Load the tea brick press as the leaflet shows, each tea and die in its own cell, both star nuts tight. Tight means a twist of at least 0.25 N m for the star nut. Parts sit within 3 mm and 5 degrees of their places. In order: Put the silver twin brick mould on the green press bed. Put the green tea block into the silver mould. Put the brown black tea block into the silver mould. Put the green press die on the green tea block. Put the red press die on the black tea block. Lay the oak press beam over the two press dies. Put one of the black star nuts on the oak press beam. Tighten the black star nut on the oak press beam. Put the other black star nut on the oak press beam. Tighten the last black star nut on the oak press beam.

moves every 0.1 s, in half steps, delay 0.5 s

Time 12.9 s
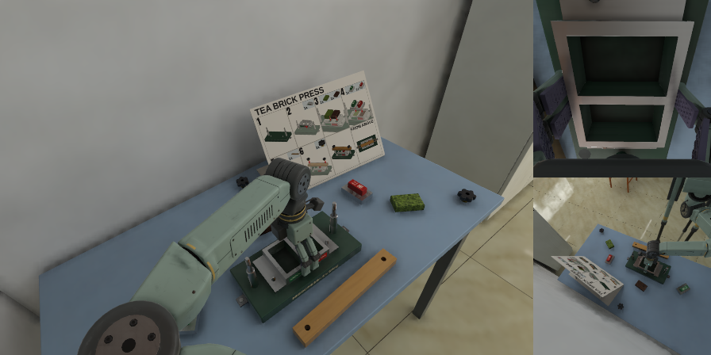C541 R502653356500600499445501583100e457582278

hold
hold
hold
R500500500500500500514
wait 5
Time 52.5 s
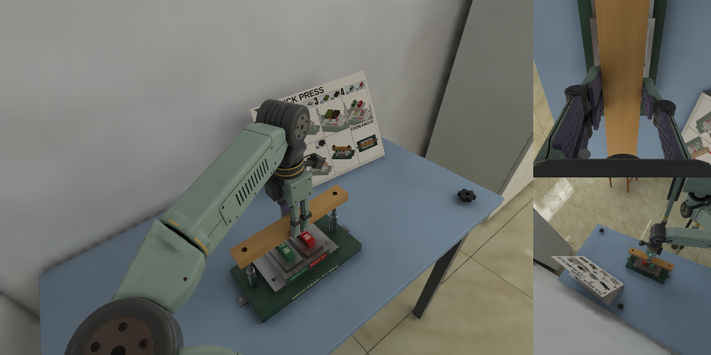C541 R502622356500600500445500583040e459575277

R500510500
R499510498
R499510498
R500510500
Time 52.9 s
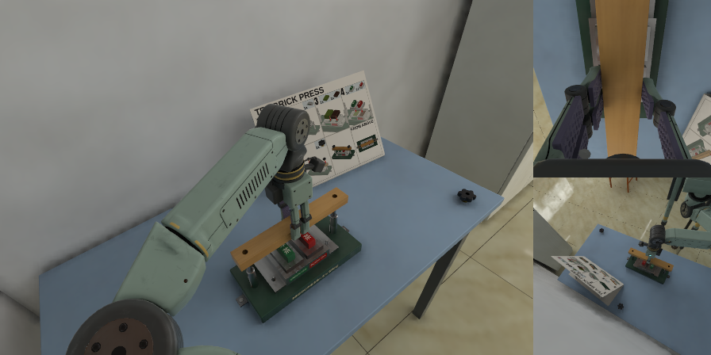C541 R502624356500600500445500583040e458576277

R500510500
R500510500
R500510500
R500510500
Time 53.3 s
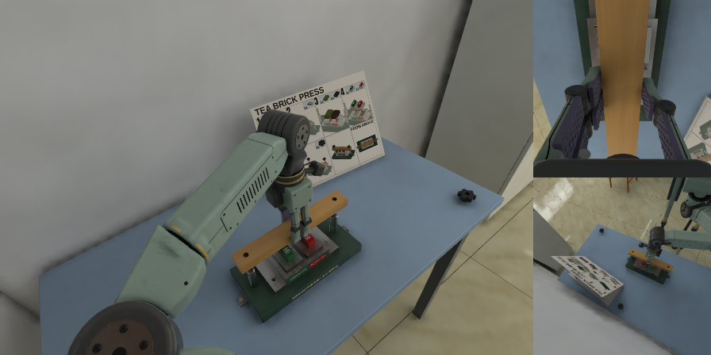C541 R502627355500600500445500583040e458578277

R500510500
R500510500
R500510500
R502510499
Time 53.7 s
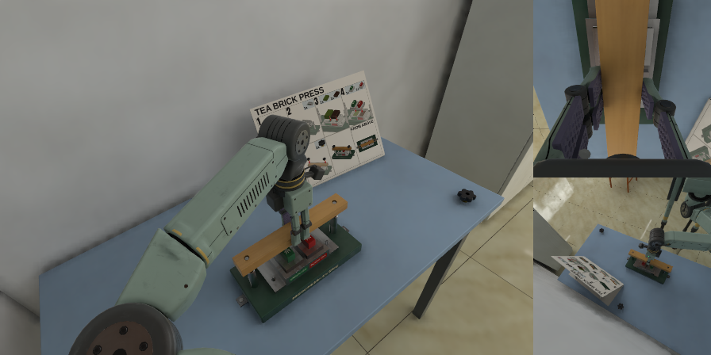C541 R502629355500600500445500583040e457579277

R502510499
R500510500
R500510500
R500506500
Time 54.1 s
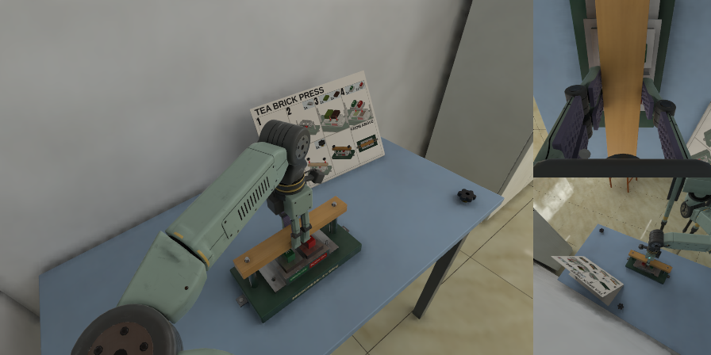C541 R502632355500600500445500583040e457580277

R500502500
hold
hold
R500500500500500500514
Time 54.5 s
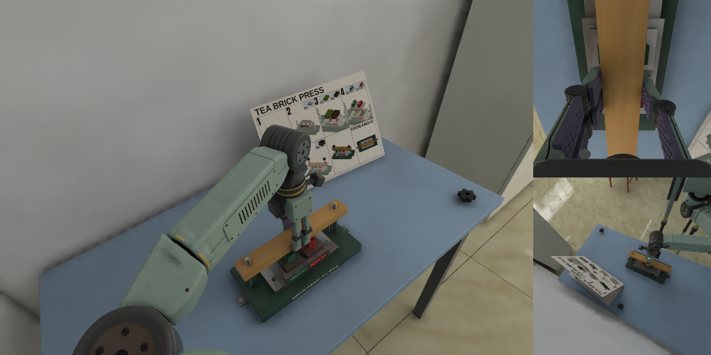C541 R502634355500600500445500583040e457581277

hold
hold
hold
hold
hold
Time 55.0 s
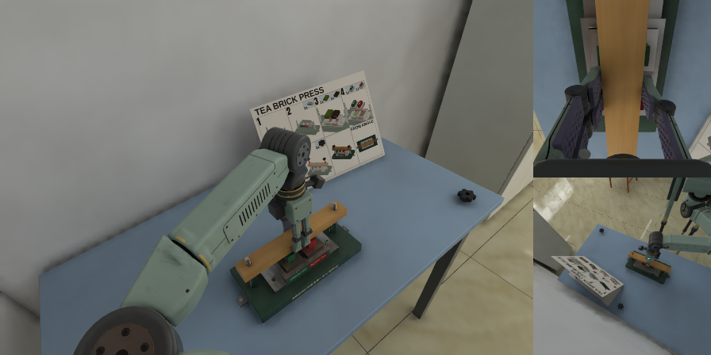C541 R502635355500600500445500583040e457581277

hold
hold
R500486500
R500470500
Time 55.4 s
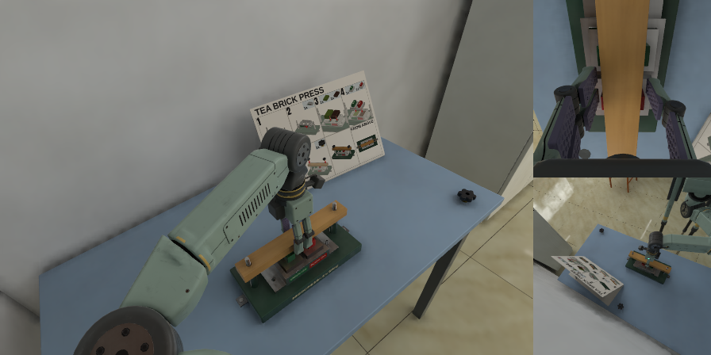C541 R502635355500600500445500583054e457581277

R500446500
R500430500
R500426500
R500432500
R500450500
R500468500
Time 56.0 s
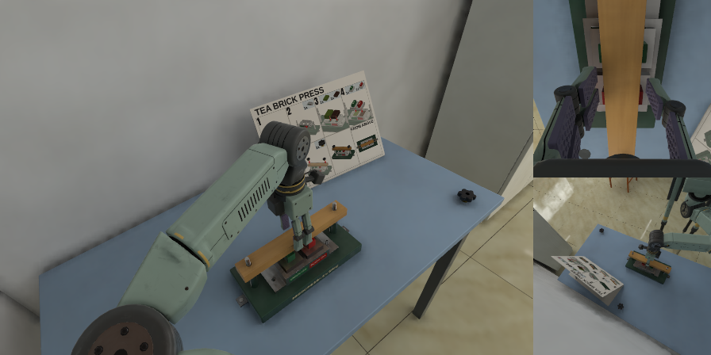C541 R502631355500600500445500583054e457580277

R500486500
hold
hold
B504499496
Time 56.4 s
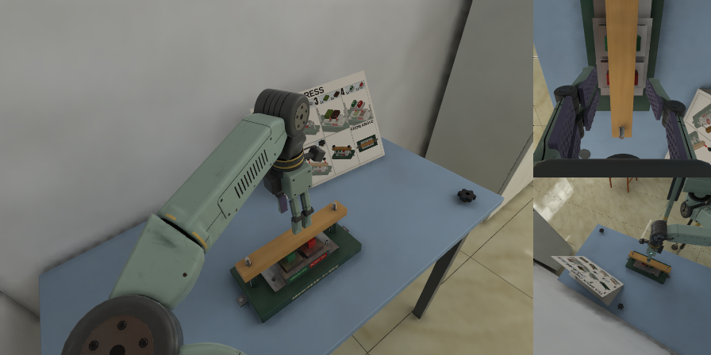C541 R502616355500600500445500583054e459573277

B515497484
B530494467
B543491451
B551489443
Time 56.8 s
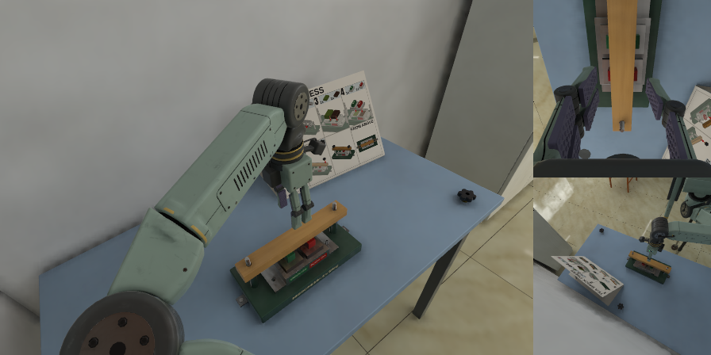C541 R502613355500600500445500583054e460571277

B554488440
B551488443
B543490452
B530494466
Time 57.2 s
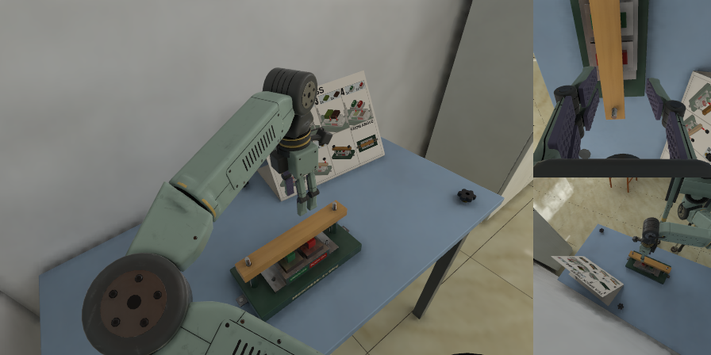C541 R507612368500600501451500587054e460571288

B514497483
hold
hold
hold
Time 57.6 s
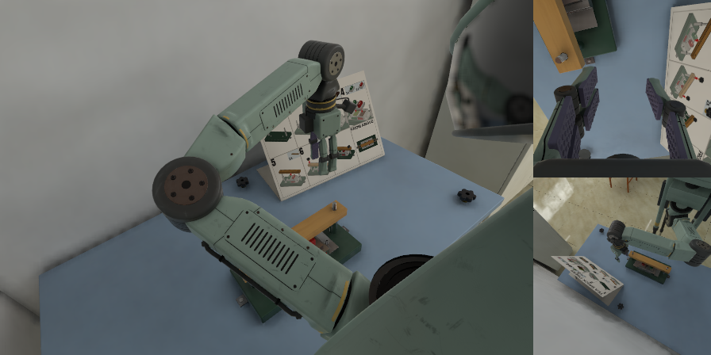C541 R525613399500600500466500594054e465571328

hold
hold
hold
R516506499
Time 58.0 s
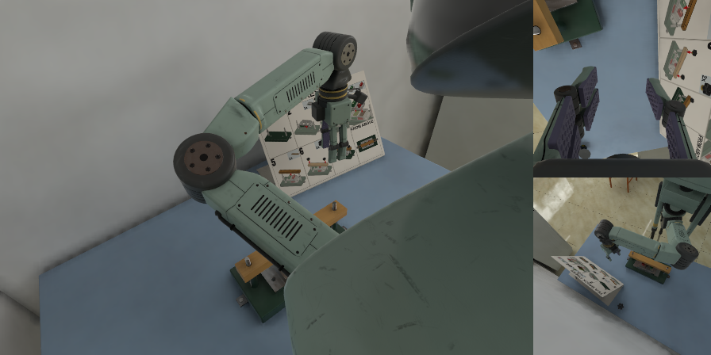C541 R531613405500600500471500596054e469571343

R537512497500498500507
R563520495500496500500
R582528494500496500500
R592530494500496500500
R596532493500494500500
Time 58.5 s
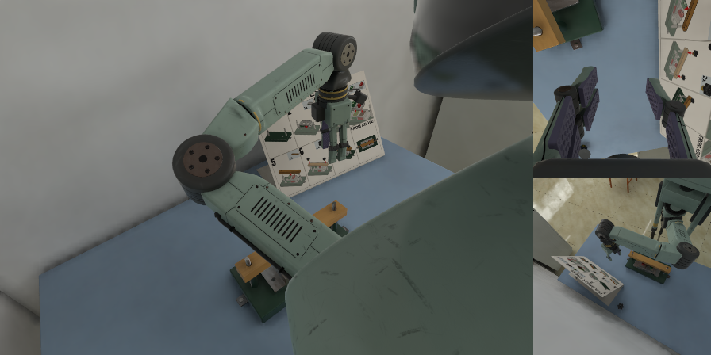C541 R531613405500600500471500596054e469571342

R594530494500494500500e546526561
R594530494500494500500e551534564
R597532495501494497500
R596532493
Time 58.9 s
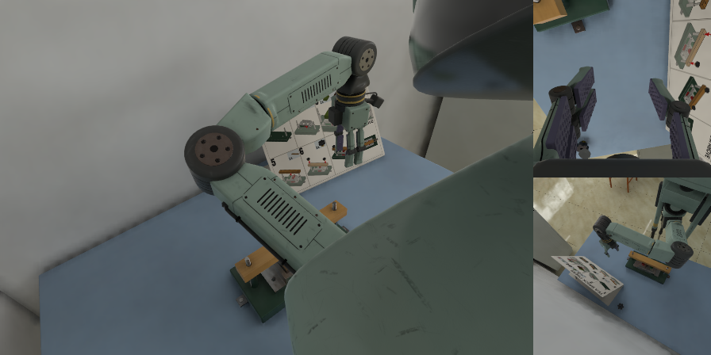C541 R543617404500600500469500595061e474571348

R596530491499496498500
R594530492500494500500
R594532494502494499500
R594532494502496499500
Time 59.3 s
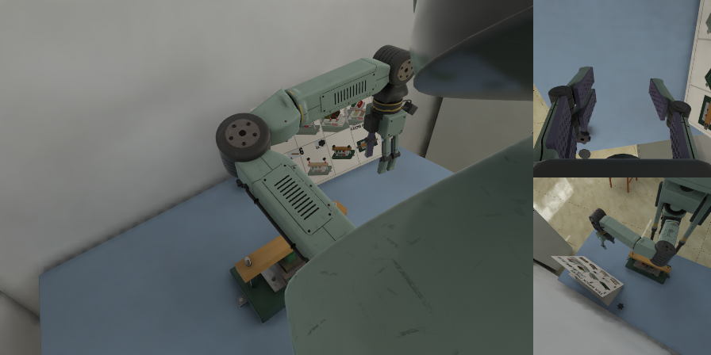C541 R564624403499600499464500593061e485574361

R596532493499496498500
R596530493499494498500
R594530494501494497500
R592530494501496497500
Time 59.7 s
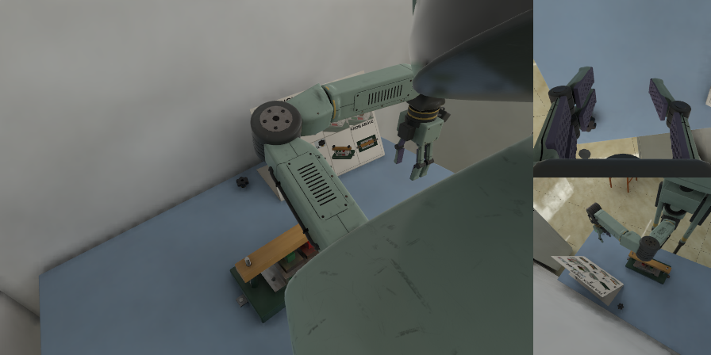C541 R584631402500600500461500592061e500574371

R586530494502496499500
R580526494502496499500
R556518497
R535512498499498498500
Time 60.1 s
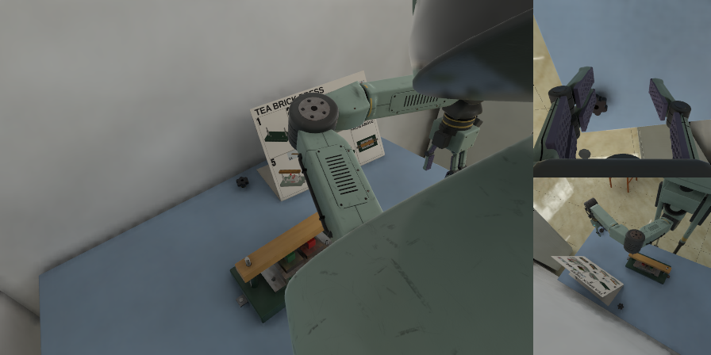C541 R605638400499600499457500590061e518576378

R516504499
hold
hold
hold
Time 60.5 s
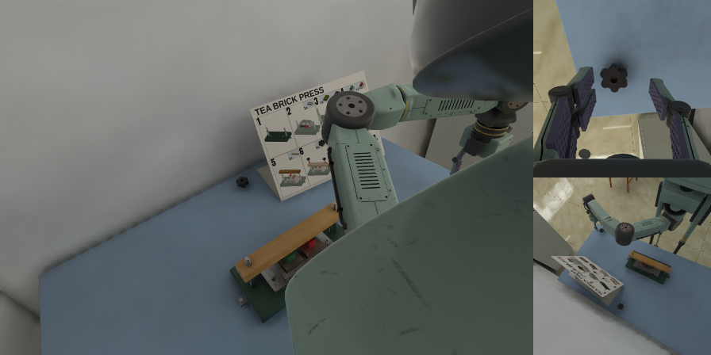C541 R624644399499600500454500589061e535580382

R493510498
R489520497
R489534497
R491542497
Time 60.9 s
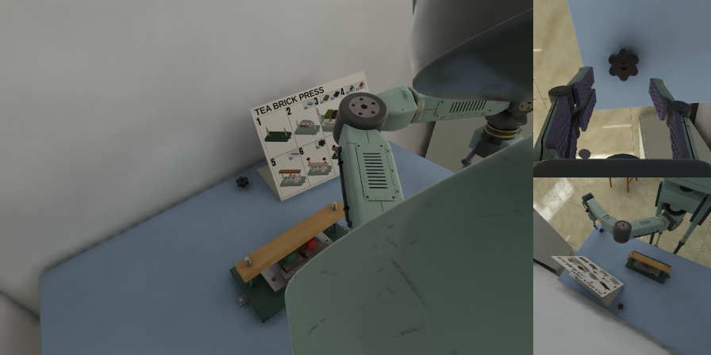C541 R629645399500600500453500588061e540581382

R495542497
R498534501500498500467
R500524500
R500516500
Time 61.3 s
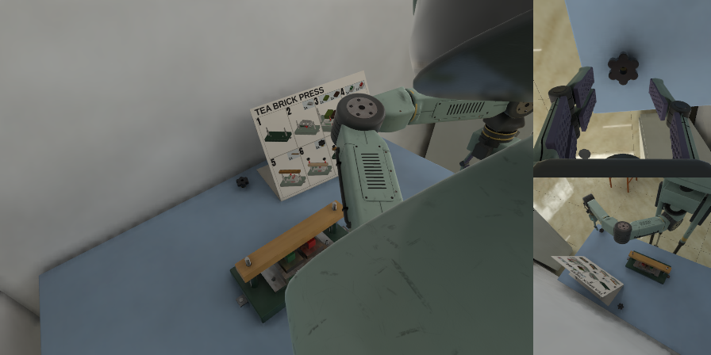C541 R628647398500600500453500588061e538582383

hold
R500502500
hold
hold
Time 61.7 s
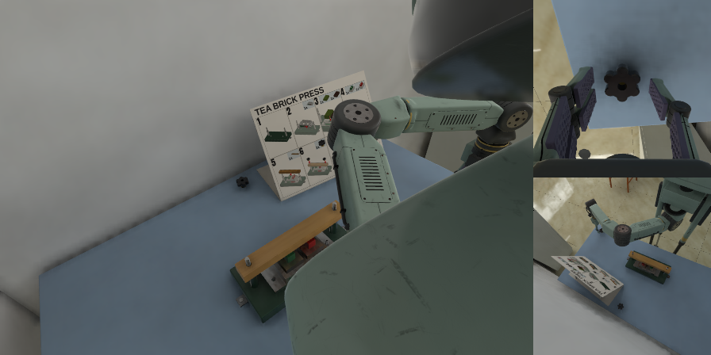C541 R627656398500600500453500588061e537585384

R495482497500496500500
R486464496500488500500
R461446489500468500500
R435436485500446500500
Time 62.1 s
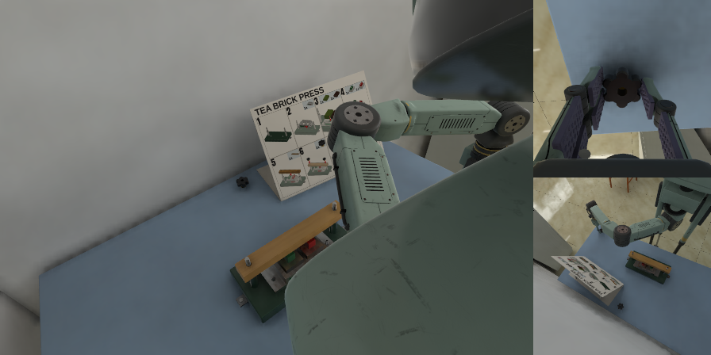C541 R627658398500600500453500588040e538586384

R418438479500434500500e419466481
R413446477498432501500e414484480
R411456477498432501500e416498480
R409456478498430501500e413500475
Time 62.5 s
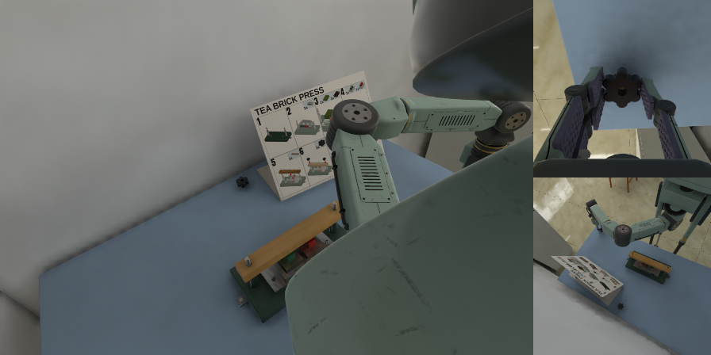C541 R625654397500600500449500586040e536584383

R409460478498432501500e418486465
R409460476497430503500e419488460
R409462476499430503500e421498460
R407462476498430501500e418494450
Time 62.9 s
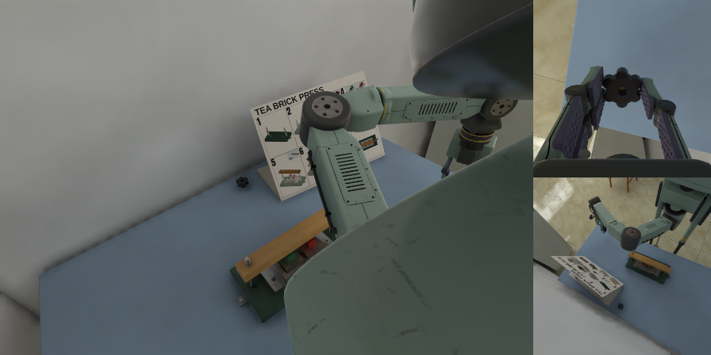C541 R609641393501600501417500556040e519577379

R407464478498432501500
R407464476498430501500
R407466476498428501500e425500435
R407468476498430501500e429510434
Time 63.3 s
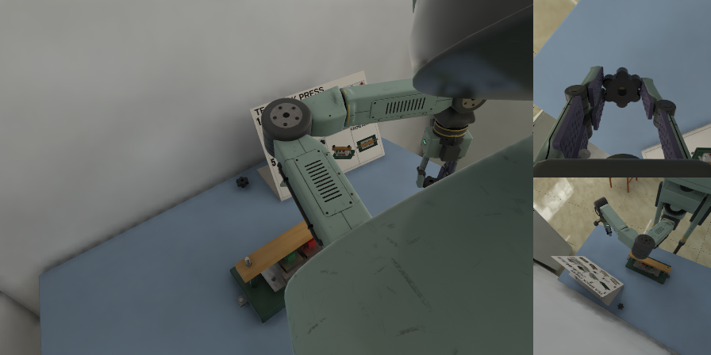C541 R590632388501600501400500508040e501575372

R406474479498430501500e434498422
R407478476498430501500
R407484476498432501500
R405492477498432501500
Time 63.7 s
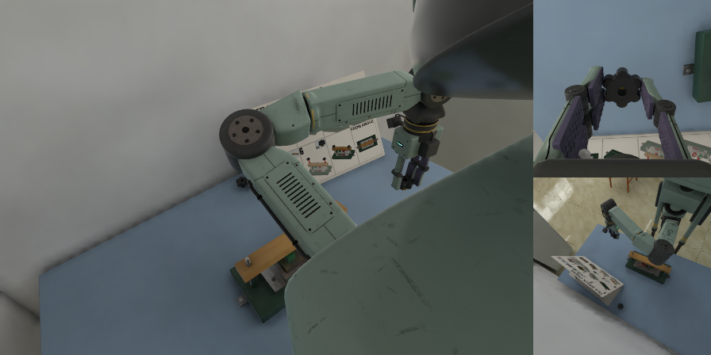C541 R570625383500600501409501458040e483571358

R412502479498436501500
R423510482498444501500e469504420
R448514487498462501500e480508448
R470514492501478502500
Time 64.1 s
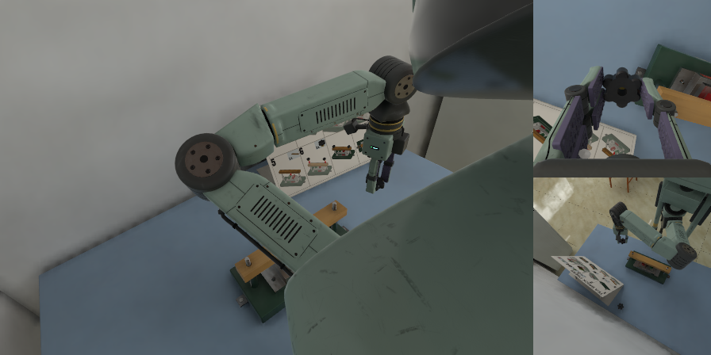C541 R550619378501600501443501418040e468571341

R489508497501492502500
hold
hold
R501500502500500500500
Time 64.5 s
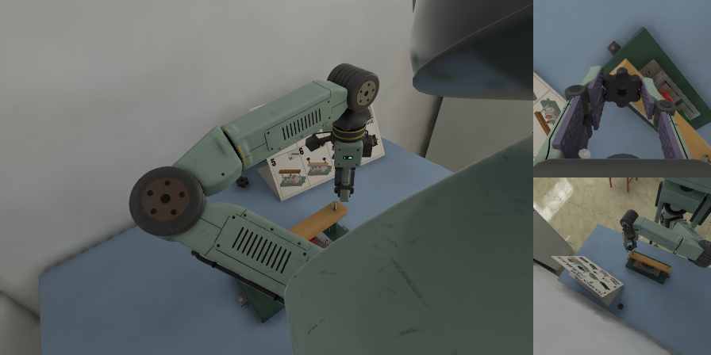C541 R532619374501600500486500401040e459570321

R503504501
R503508503
R501510504
R501510502
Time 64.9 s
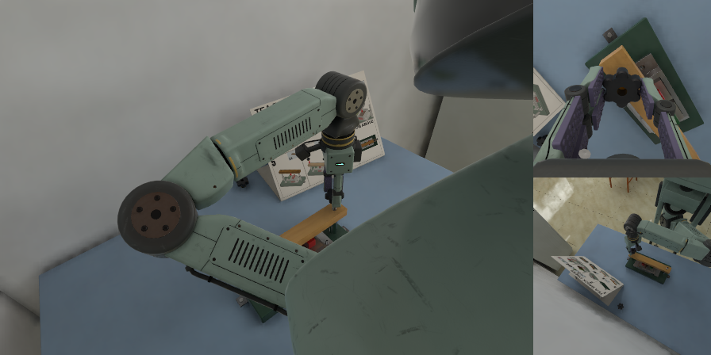C541 R528621373500600500496500400040e457571316

R500510500
R500500500
R500496500
hold
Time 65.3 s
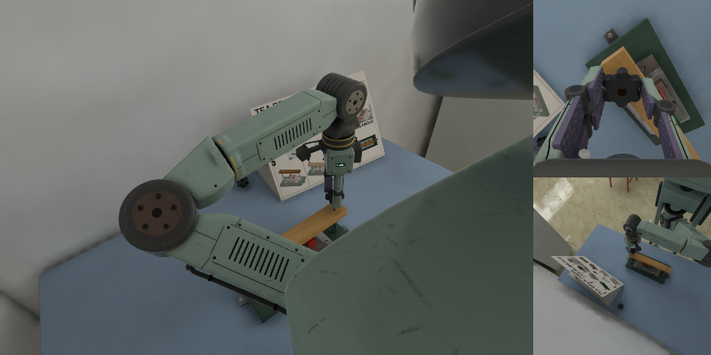C541 R528622373500600500496500400040e457571317

hold
hold
hold
R499496498
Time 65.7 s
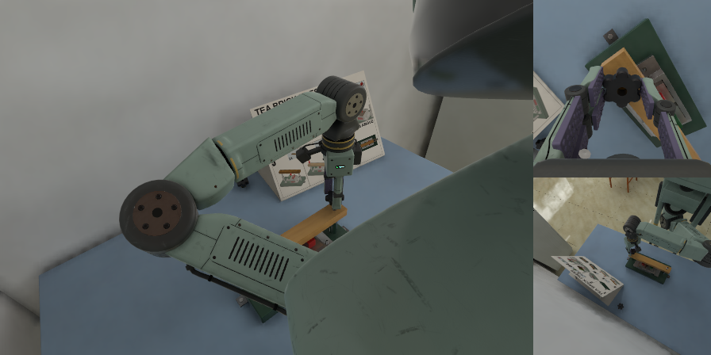C541 R528623373500600500496500400040e457572317

R499494498
R500494500
R500496500
hold
R500498500
hold
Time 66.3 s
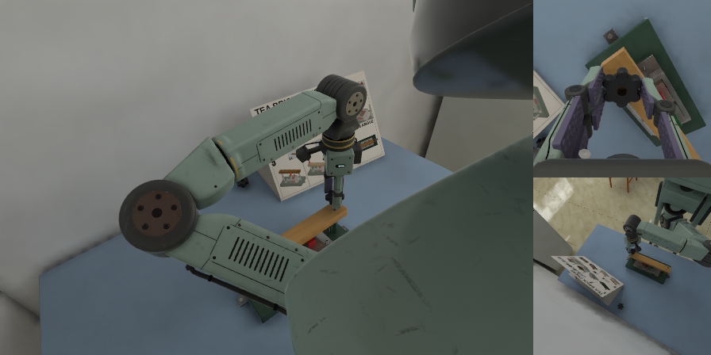C541 R528622373500600500496500400040e457571317

hold
hold
hold
R502502499
R502506499498500501500
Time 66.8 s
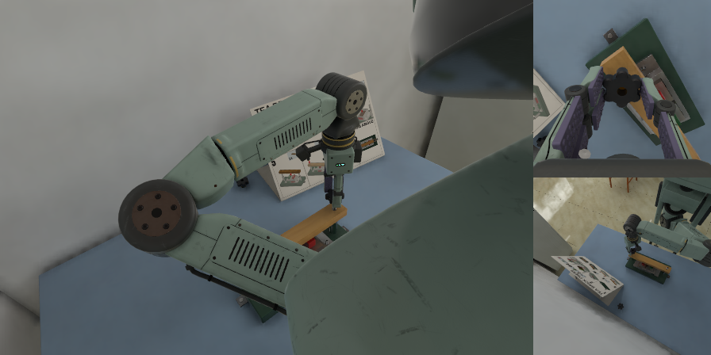C541 R528621373500600500496500400040e457571317

R500510500
R500512500
R499512498
R500512500
R500512500
R500510500
R500510500
